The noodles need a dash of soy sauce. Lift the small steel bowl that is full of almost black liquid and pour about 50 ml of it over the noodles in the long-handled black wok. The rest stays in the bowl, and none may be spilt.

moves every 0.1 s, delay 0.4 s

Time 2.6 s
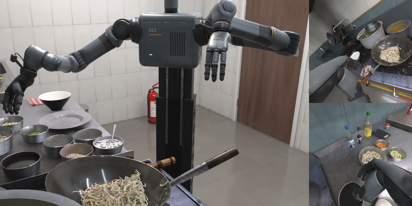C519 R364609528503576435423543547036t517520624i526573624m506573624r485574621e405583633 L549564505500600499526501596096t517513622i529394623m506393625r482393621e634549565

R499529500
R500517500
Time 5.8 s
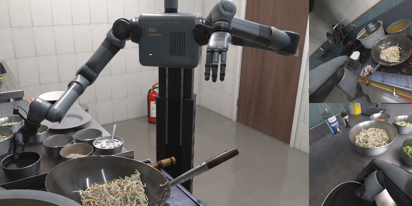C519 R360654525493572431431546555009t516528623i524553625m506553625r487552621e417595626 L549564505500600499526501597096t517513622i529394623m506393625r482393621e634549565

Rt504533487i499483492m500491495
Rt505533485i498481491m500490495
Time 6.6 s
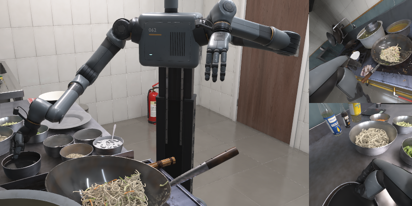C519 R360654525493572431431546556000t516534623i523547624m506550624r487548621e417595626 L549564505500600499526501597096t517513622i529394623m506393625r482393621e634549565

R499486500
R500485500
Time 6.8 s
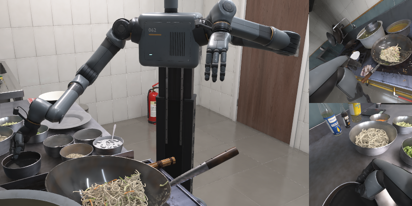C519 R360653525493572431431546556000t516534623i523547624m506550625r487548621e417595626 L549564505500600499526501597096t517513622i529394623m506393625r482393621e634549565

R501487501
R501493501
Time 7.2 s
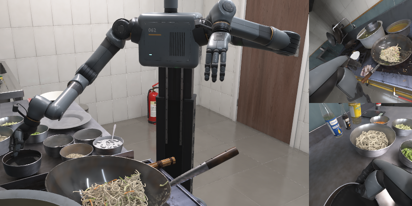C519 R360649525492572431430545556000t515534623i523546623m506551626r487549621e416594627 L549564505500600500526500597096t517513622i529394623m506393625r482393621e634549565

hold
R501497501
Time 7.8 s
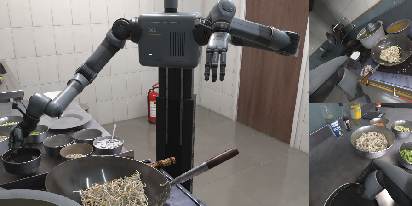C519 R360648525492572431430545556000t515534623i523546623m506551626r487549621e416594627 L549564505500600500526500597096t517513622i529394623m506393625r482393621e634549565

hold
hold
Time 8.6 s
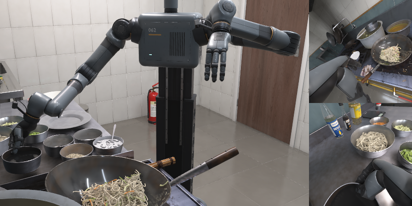C519 R360647524493572431431546555000t515534623i523546623m506551626r487549621e416594628 L549564505500600500526500597096t517513622i529394623m506393625r482393621e634549565

R518464491500503496500e495494492
R525462487501502496500e497495487
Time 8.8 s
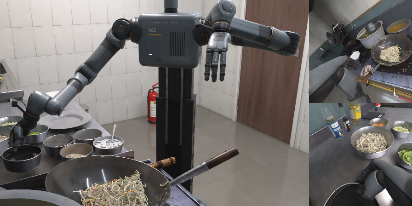C519 R360644525492572431431546556000t515534623i523546623m506551626r487549621e415594628 L549564505500600500526500597096t517513622i529394623m506393625r482393621e634549565

R531464481501499496500e499497483
R533468477500496498500e500498482
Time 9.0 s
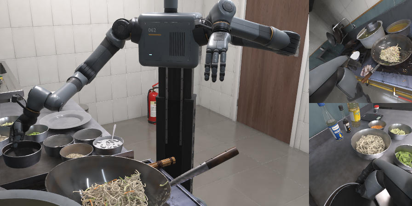C519 R363637524492573432434547558000t515534623i523546623m506551626r487549621e414593627 L549564505500600499526500597096t517513622i529394623m506393625r482393621e634549565

R535473474499494499500e502498480
R537476473499493499500e504498479
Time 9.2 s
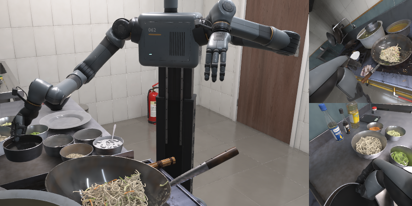C519 R369628520493574434436548560000t515534623i523546623m506551626r487549621e414592625 L549564505500600499526501597096t517513622i529394623m506393625r482393621e634549565

R538480473499493499500e506499477
R539483473499493499500e507499476
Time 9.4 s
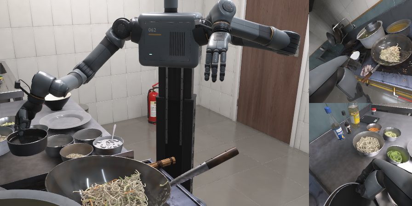C519 R375623516495575434434548559000t515534623i523546623m506551626r487549621e414591621 L549564505500600500526500597096t517513622i529394623m506393625r482393621e634549565

R540485472499493498500e508498475
R540487471498493498500e510497475
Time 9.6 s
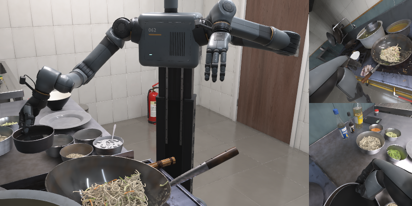C519 R383618511498575434431547555000t515534623i523546623m506551626r487549621e415591616 L549564505500600499526501597096t517513622i529394623m506393625r482393621e634549565

R539490472498493499500e511497474
R539492472499494499500e513497474
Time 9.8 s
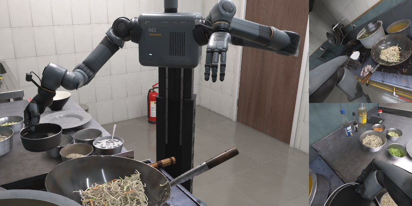C519 R392614505502575434429547552000t515534623i523546623m506551626r487549621e416591611 L549564505500600499526501597096t517513622i529394623m506393625r482393621e634549565

R541494472499494498500e515496473
R542495472499494498500e516495474
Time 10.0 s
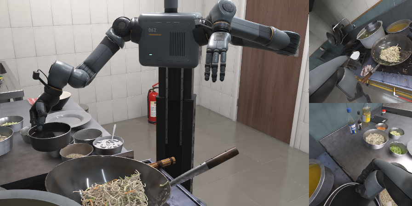C519 R401612498506575434426548548000t515534623i523546623m506551626r487549621e419590605 L549564505500600499526501597096t517513622i529394623m506393625r482393621e634549565

R540498473499494499500
R540500474499495499500
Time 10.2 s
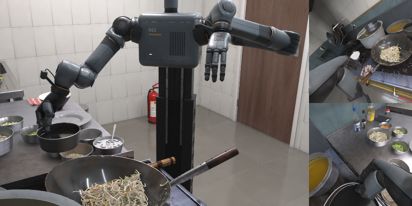C519 R410611492508575434424548544000t515534623i523546623m506551626r487549621e422589599 L549565505500600500526500597096t517513622i529394623m506393625r482393621e634549565

R538503476499496499500
R535505478499497499500
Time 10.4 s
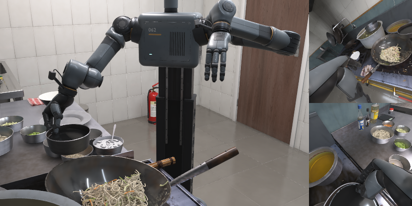C519 R419610486512575435422548541000t515534623i523546623m506551626r487549621e425588593 L549564505500600499526501597096t517513622i529394623m506393625r482393621e634549565

R530508482499498499500
R525510486
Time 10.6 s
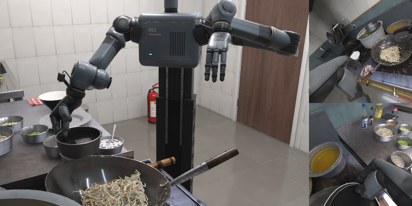C519 R428610480514575435421548538000t515534623i523546623m506551626r487549621e430587588 L549564505500600499526500597096t517513622i529394623m506393625r482393621e634549565

R519512491e510498492
R512511495
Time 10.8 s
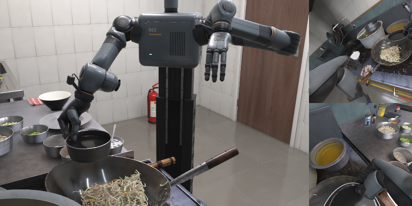C519 R436612474515575436420547536000t515534623i523546623m506551626r487549621e435586583 L549564505500600499526500597096t517513622i529394623m506393625r482393621e634549565

R506509498499500498500
R503506500
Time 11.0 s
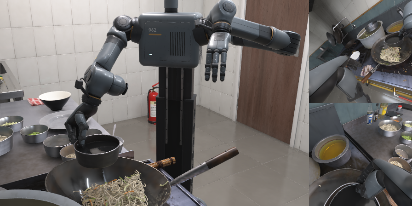C519 R442615471516575436419547535000t515534623i523546623m506551626r487549621e439585580 L549565504500600499526500597096t517513622i529394623m506393625r482393621e634549565

R501503501
hold
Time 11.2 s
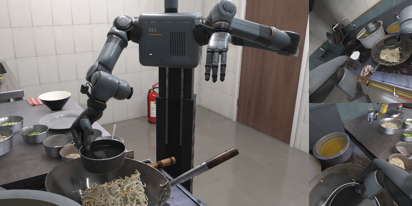C519 R445619469516575435419547535000t515534623i523546623m506551626r487549621e441585579 L549565504500600500526500597096t517513622i529394623m506393625r482393621e634549565

hold
R500498501
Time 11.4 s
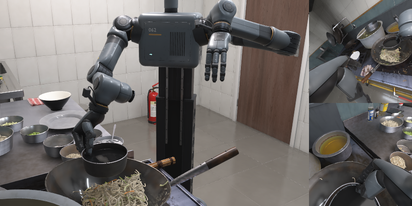C519 R446620469516574435419548535000t515534623i523546623m506551626r487549621e441585579 L549564504500600500526500597096t517513622i529394623m506393625r482393621e634549565

hold
hold
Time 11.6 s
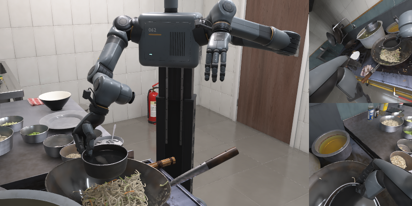C519 R446620469516574435419548535000t515534623i523546623m506551626r487549621e442585579 L549564505500600500526500597096t517513622i529394623m506393625r482393621e634549565

hold
hold
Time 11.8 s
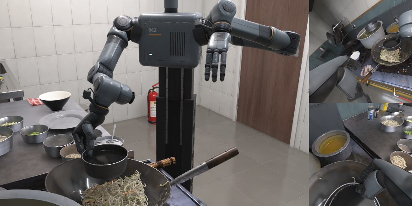C519 R446620469516574435419548535000t515534623i523546623m506551626r487549621e442585579 L549564505500600500526500597096t517513622i529394623m506393625r482393621e634549565

R500498502
hold
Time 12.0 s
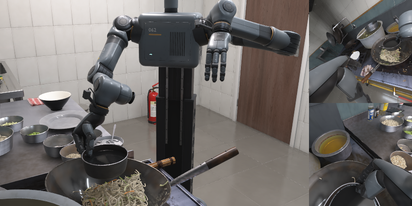C519 R446620469516574435419548535000t515534623i523546623m506551626r487549621e442585579 L549564505500600500526500597096t517513622i529394623m506393625r482393621e634549565

R500498502
hold
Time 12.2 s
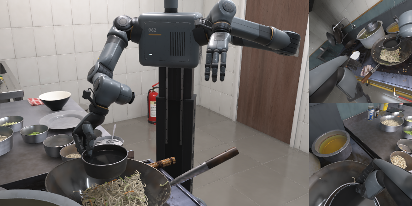C519 R446620469516574435419548535000t515534623i523546623m506551626r487549621e442585579 L549564505500600500526500597096t517513622i529394623m506393625r482393621e634549565

hold
hold
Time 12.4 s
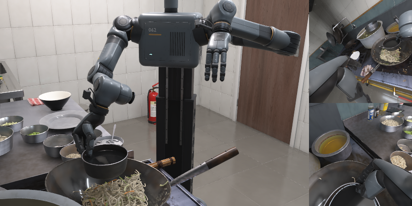C519 R445620469516574435419548535000t515534623i523546623m506551626r487549621e441586579 L549564505500600500526500597096t517513622i529394623m506393625r482393621e634549565

R500496501500500500500
R500494501501500501500
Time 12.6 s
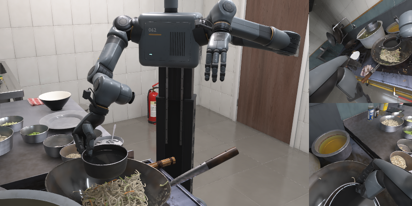C519 R445620469516574435419548535000t515534623i523546623m506551626r487549621e441586579 L549564505500600500526500597096t517513622i529394623m506393625r482393621e634549565

R501492501503500502500
R501489501504500504500
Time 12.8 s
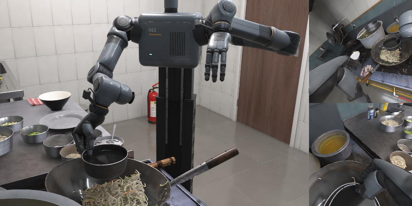C519 R445620469516574435419548535000t515534623i523546623m506551626r487549621e441586579 L549564505500600500526500597096t517513622i529394623m506393625r482393621e634549565

R501487500504499505500
R501487500504499506500
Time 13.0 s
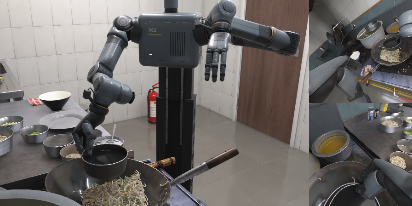C519 R445619469514576437418545536000t515534623i523546623m506551626r487549621e442585579 L549564505500600500526500597096t517513622i529394623m506393625r482393621e634549565

R502485500505500507500
R502485500506500507500
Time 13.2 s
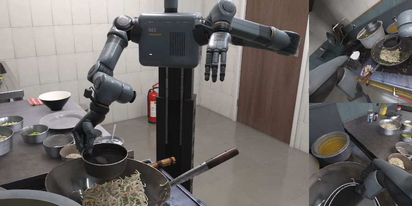C519 R445617469511579439416540537000t515534623i523546623m506551626r487549621e442583577 L549564505500600500526500597096t517513622i529394623m506393625r482393621e634549565

R502485499505500507500
R503486499505500506500
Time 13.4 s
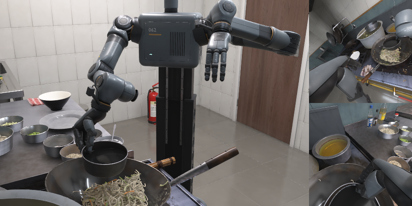C519 R445616469508581442415536538000t515534623i523546623m506551626r487549621e443581575 L549564504500600500526500597096t517513622i529394623m506393625r482393621e634549565

R504487499504500505500
R503489500503500505500
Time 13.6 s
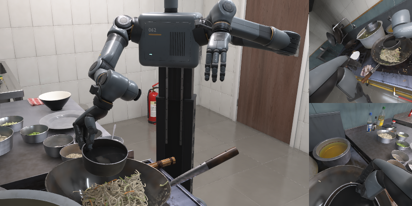C519 R445613469503584446412528539000t515534623i523546623m506551626r487549621e445579572 L549564505500600499526500597096t517513622i529394623m506393625r482393621e634549565

R502492500502500503500
R501494500501500501500
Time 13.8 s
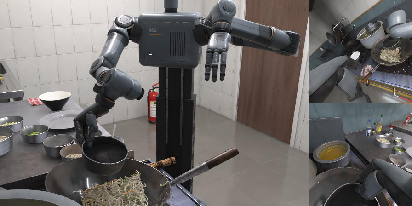C519 R446610469498586449411521540000t515534623i523546623m506551626r487549621e447576570 L549564505500600500526500597096t517513622i529394623m506393625r482393621e634549565

R500496501500500500500
R500497501
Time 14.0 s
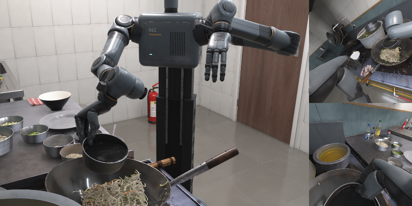C519 R446608469493587452410516541000t515534623i523546623m506551626r487549621e449574568 L549564504500600500526500597096t517513622i529394623m506393625r482393621e634549565

R500498501500500499500
hold
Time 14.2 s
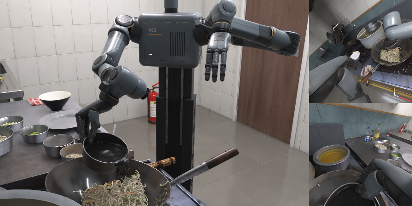C519 R447607468492588453410514541000t515534623i523546623m506551626r487549621e450573567 L549564505500600499526500597096t517513622i529394623m506393625r482393621e634549565

R500498501500500498500
hold
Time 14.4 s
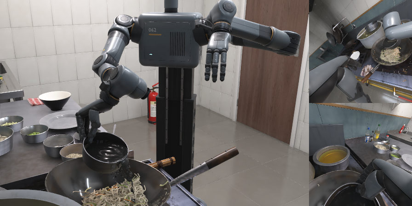C519 R446607469491588453410513541000t515534623i523546623m506551626r487549621e450573567 L549564505500600500526500597096t517513622i529394623m506393625r482393621e634549565

R500500501499500497500
R499502501499500495500
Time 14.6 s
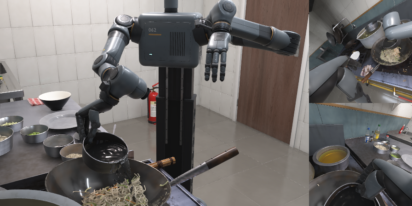C519 R446607469491588454410513541000t515534623i523546623m506551626r487549621e451573567 L549564505500600500526500597096t517513622i529394623m506393625r482393621e634549565

R497505502497500493500
R497508502495500492500
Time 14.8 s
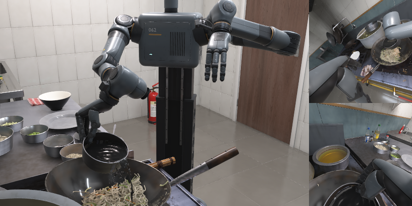C519 R446607469492588454410513541000t515534623i523546623m506551626r487549621e450573567 L549564505500600500526500597096t517513622i529394623m506393625r482393621e634549565

R497511503495501490500
R498511503494501489500e488511511
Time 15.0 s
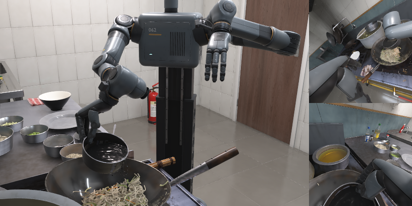C519 R446608469494588454410516541000t515534623i523546623m506551626r487549621e450573567 L549564505500600500526500597096t517513622i529394623m506393625r482393621e634549565

R498512503493500489500e487513512
R498513503493500489500e490514512
